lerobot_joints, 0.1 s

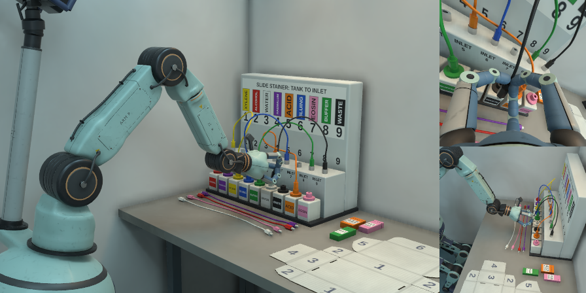R joints 1 30 110 1 -46 91, 680 -10 166, 97 -2 -26, -3 -100 -3, 2, tips 0 -13 132, 4 2 132, -7 6 131. Torso joints 150. Base. Camera -595 -1218 610, 63 75 -21, 76 -65 0
{"j1.pos": 0.6, "j2.pos": 29.5, "j3.pos": 110.0, "j4.pos": 1.0, "j5.pos": -46.0, "j6.pos": 91.3, "grip.pos": 1, "thumb_x.pos": 0.0, "thumb_y.pos": -12.9, "thumb_z.pos": 132.1, "index_x.pos": 3.5, "index_y.pos": 2.4, "index_z.pos": 132.5, "middle_x.pos": -7.4, "middle_y.pos": 5.5, "middle_z.pos": 130.7, "t1.pos": 150.5, "forward.pos": 0.0, "left.pos": 0.0, "turn_left.pos": 0.0}

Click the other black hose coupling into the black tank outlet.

{"j1.pos": 1.2, "j2.pos": 34.9, "j3.pos": 105.2, "j4.pos": -1.1, "j5.pos": -52.0, "j6.pos": 94.4, "grip.pos": 3, "thumb_x.pos": 0.0, "thumb_y.pos": -3.8, "thumb_z.pos": 125.6, "index_x.pos": -8.4, "index_y.pos": -5.1, "index_z.pos": 120.0, "middle_x.pos": 2.6, "middle_y.pos": -1.5, "middle_z.pos": 122.2, "t1.pos": 150.5, "forward.pos": 0.0, "left.pos": 0.0, "turn_left.pos": 0.0}
